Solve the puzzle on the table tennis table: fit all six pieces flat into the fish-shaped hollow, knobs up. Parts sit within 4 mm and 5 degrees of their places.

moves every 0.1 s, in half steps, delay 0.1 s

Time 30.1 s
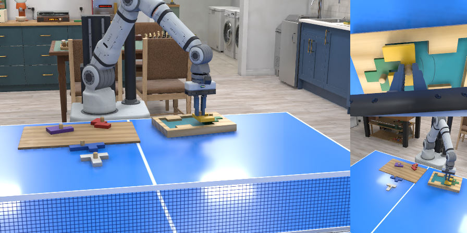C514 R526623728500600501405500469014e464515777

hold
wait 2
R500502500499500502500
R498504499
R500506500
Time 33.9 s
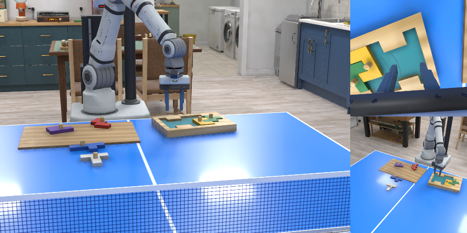C514 R498616726501600500400501499043e448506783

R359502485500542503500
R359500485500542503500
R361500484499542502500
R362500485499542502500
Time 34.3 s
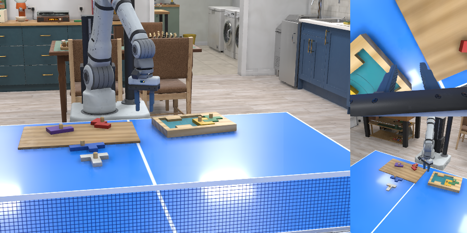C514 R469617723500600500404500528043e435502787

R361500484500542500500
R359500485502540501500
R359500485500540503500
R361500484500542503500
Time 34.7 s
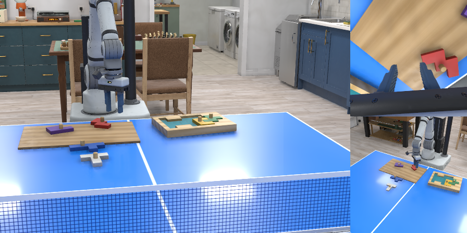C514 R441617720501600500416501554043e426500791

R361500484500542503500
R365502485500540503500
R374504487500538503500
R389506487500532503500
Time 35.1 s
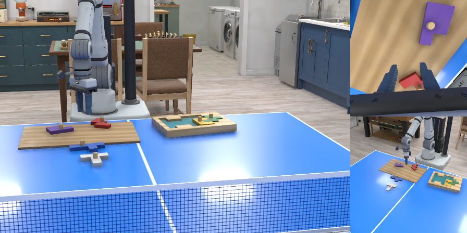C514 R414617717501600500435500576043e420500791

R406510488499528502500
R431516490499520502500
R451518493500514503500
R474516494500508503500
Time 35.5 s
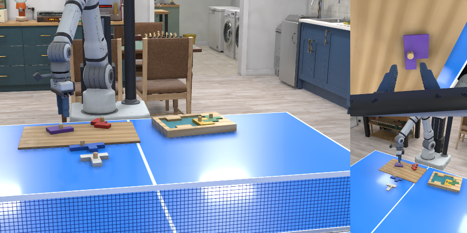C514 R397619715501600500449501586043e414502786

R488512498
hold
R500502500
hold
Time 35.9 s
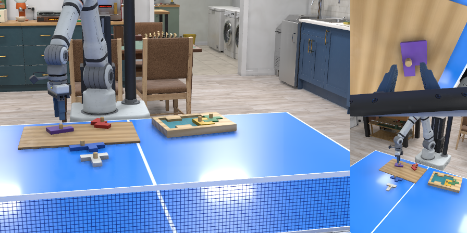C514 R394621715500600500451500587043e413502784

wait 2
R502506501
R502514501
R503526503
R502532501
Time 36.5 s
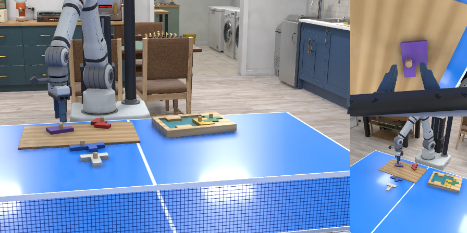C514 R395623715500600500451500587043e413503783

R502534501
R500530503500498500484
R502522501
R500512500
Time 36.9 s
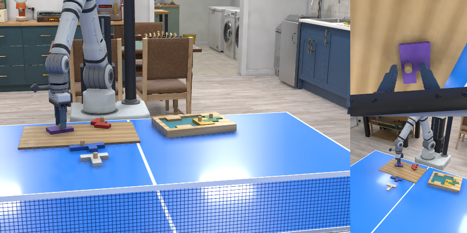C514 R395630716500600500451500587040e412504779

hold
hold
R500500500500500500474
hold
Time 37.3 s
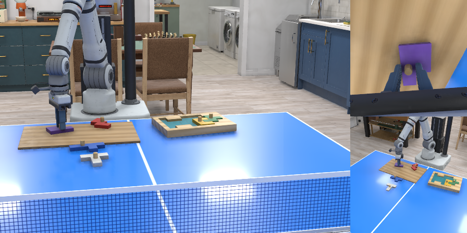C514 R395631715500600500450500587022e411505777

hold
hold
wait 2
R500486500
R503468500500498500500
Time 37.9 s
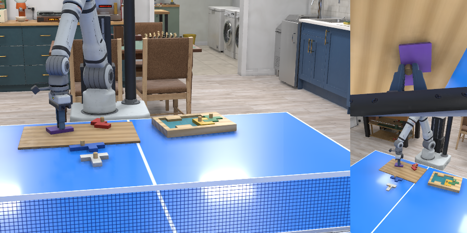C514 R395631715500600500450500587014e411505777

R516440500500490500500
R536420501501478498500
R569420505501458498500
R596436506500438500500
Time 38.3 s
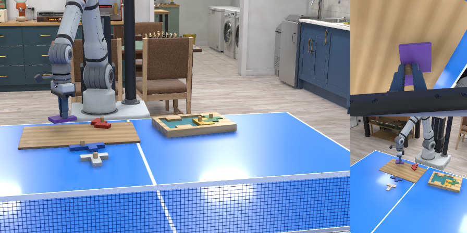C514 R400618715500600500442500581014e414502785

R615462509500428500500
R618482511501424498500
R618496514501424498500
R617500516500424497500
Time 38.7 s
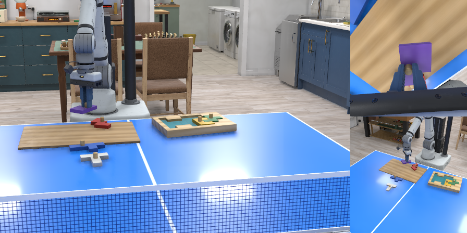C514 R422611717499600500410499543014e420500794

R616500520500424497500
R613500523501422498500
R613502526501422498500
R615502527501424498500
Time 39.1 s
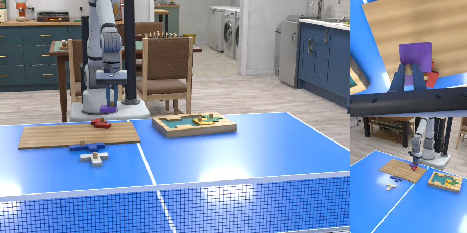C514 R446611721499600500400499491014e425500795

R612502530501424498500
R613500533501424498500
R611502535501422498500
R612502538501422498500
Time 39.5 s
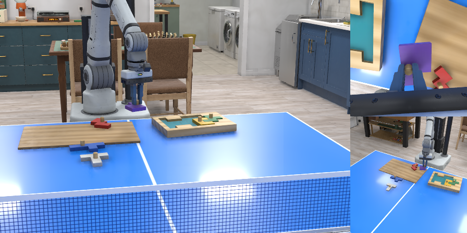C514 R468611727499600500419499441014e430500795

R611502542501424498500
R608500545501424498500
R608502548501424498500
R607504549501424498500
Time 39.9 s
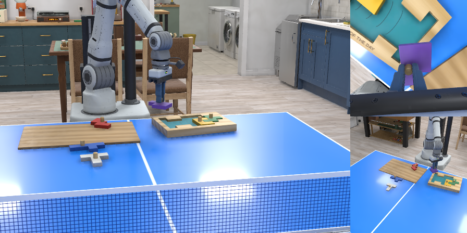C514 R491611736499600500461499408014e437501793

R603510551501426498500
R597516549501430498500
R584532543501440498500
R566544536501452498500
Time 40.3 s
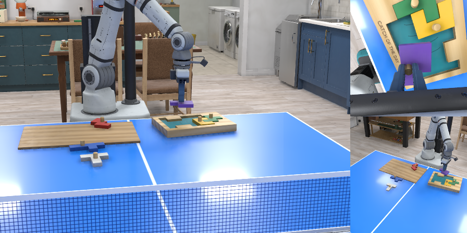C514 R511613746499600500510500400014e447504792

R542550524500468497500
R524544512500482497500
R509532505
R502518501500498500500
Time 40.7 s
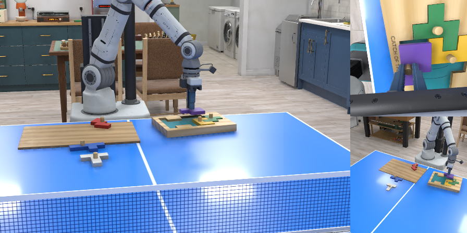C514 R519622750500600500530500405014e455507790

hold
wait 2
R500500500
R501504498501500498500
R501506498
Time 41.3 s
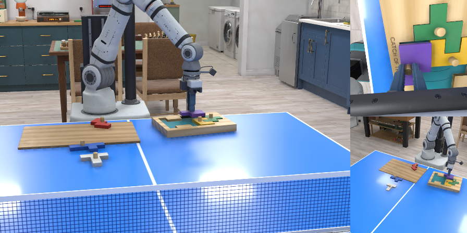C514 R519623750500600500530500405014e457508789

R501506498
R500506500
R500510500
R500512500
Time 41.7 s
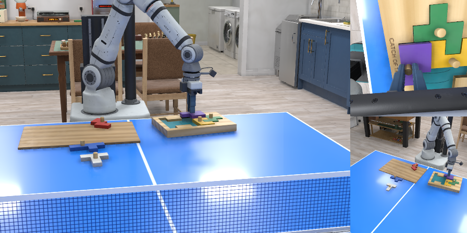C514 R519625750500600500530500405014e457508789

R500512500
R502510501
R499508502
R500506500
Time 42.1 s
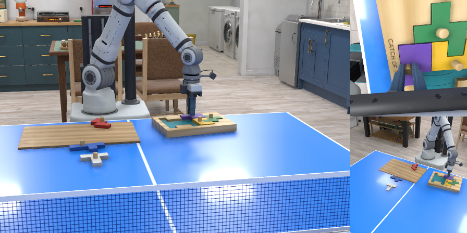C514 R519627750500600500530500405014e459509788

hold
hold
R500502500500500500515
R500502500500500500513
hold
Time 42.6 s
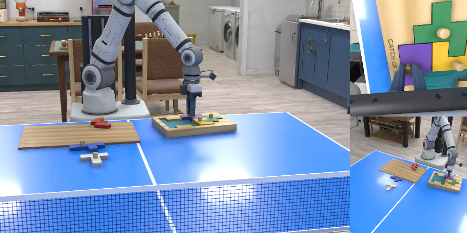C514 R519628750500600500530500405014e459509788

hold
hold
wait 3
R498484499
R494468495500500500516
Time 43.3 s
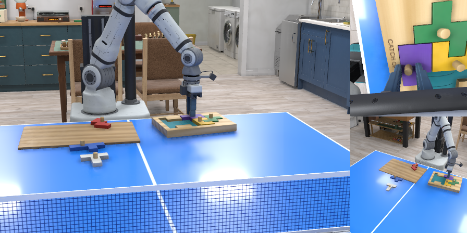C514 R519628750500600500530500405027e459509788

R474448478
R448444460
R418456435
R397476420
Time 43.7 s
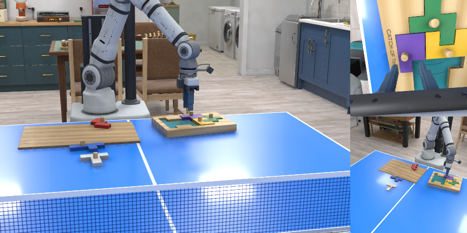C514 R514619746500600500530500405043e452506789

R388492410
R385498407
R385500407
R385502407
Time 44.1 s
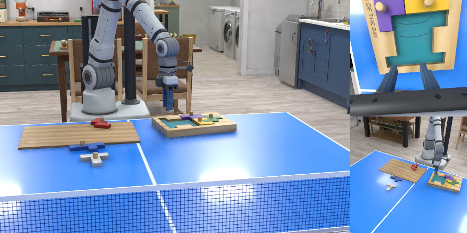C514 R492616729501600500530500405043e442504786

R385502407
R385500407
R385500407
R385502407500502500500
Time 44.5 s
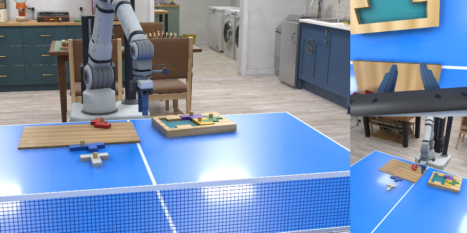C514 R469616710500600500530500405043e436505779

R385502407
R385502407
R388502410
R394504412
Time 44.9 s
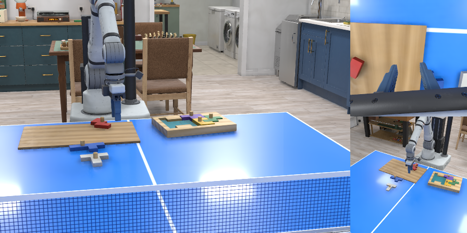C514 R445616692501600501529501404043e429508769

R406510422
R420516437
R442522454
R461526468
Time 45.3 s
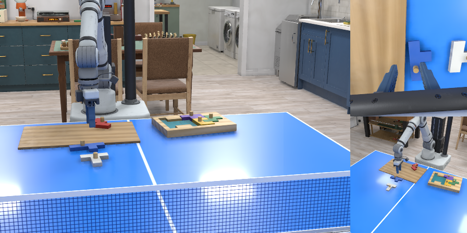C514 R426618677501600501529501404043e423514757

R481524482
R492516494
hold
hold
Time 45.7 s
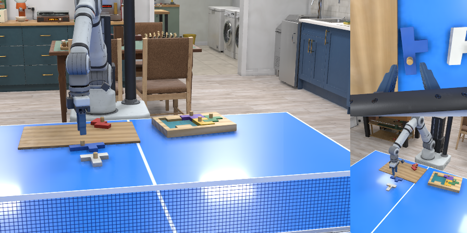C514 R420622672500600501529501404043e420517753

hold
R501506498
R500516497
R501528496497498500500
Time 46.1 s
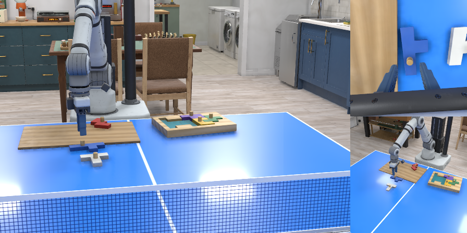C514 R421623672500600501529500404043e421517752

R501536496
R501538498
R500534500500500500484
R500524500
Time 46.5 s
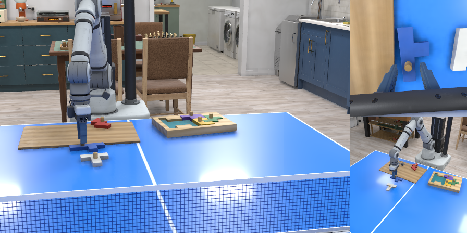C514 R421630671500600499530499405043e421520750

R499514502
R500506500
hold
R500500500500500500474
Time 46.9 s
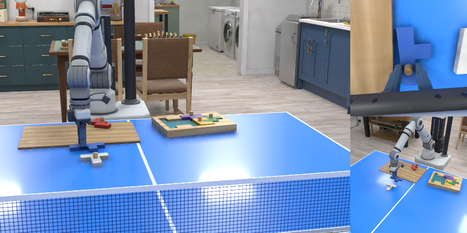C514 R421633671500600499530499405027e421521748

hold
hold
hold
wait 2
R502484501
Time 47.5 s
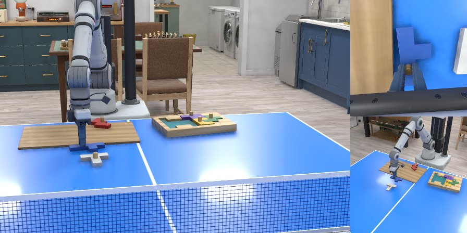C514 R421633671500600499530499405014e421521748

R503466503500502500500
R512434507500506500500
R527414517500512500500
R558408537500526500500
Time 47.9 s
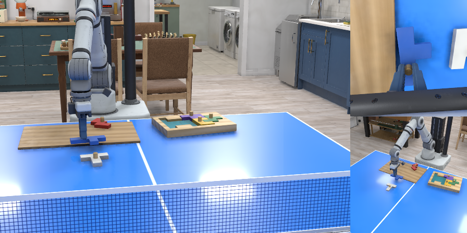C514 R422624672500600499527499404014e421518751

R585422557502540501500
R606450572503550500500
R617478578503556500500
R622496582503558500500
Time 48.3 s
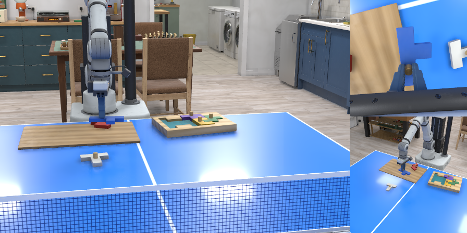C514 R440611684500600499499499400014e427510765

R624500582501558498500
R624500582501558498500
R623500581501560498500
R623500581501560498500
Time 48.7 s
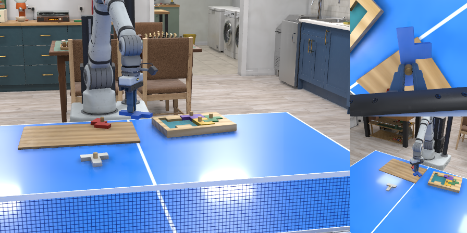C514 R465610700500600500459500409014e434506775

R624502582501558498500
R624500582501558498500
R624502579501558498500
R620506578501556498500
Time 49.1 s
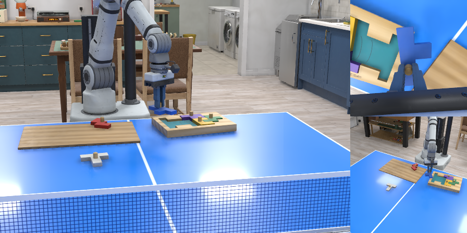C514 R490610717500600500426500433014e441505781

R615514574501554498500
R597528562501546498500
R577542548501536498500
R547550531501522498500
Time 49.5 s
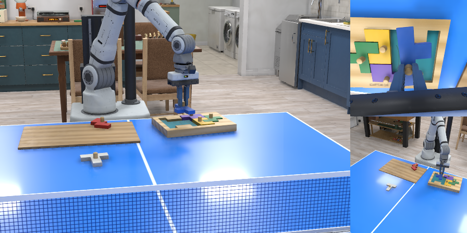C514 R511614730500600500407500463014e451507784

R527548517500512500500
R511534506
R504518501500502500500
hold
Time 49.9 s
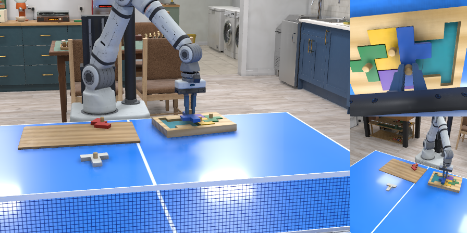C514 R517622734500600500405501470014e457510782

R498502499
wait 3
R499500502
R497502500
R497506500497498500500
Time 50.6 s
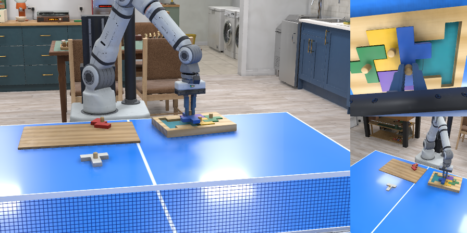C514 R517623734501600501404501471014e458510781

R497510500
R499512502500500500500
R500510500
R501510498
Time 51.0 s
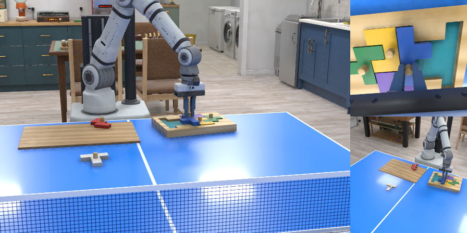C514 R516625734500600500405500470014e458511781

R502510501
R502512501
R500510500
R500506500
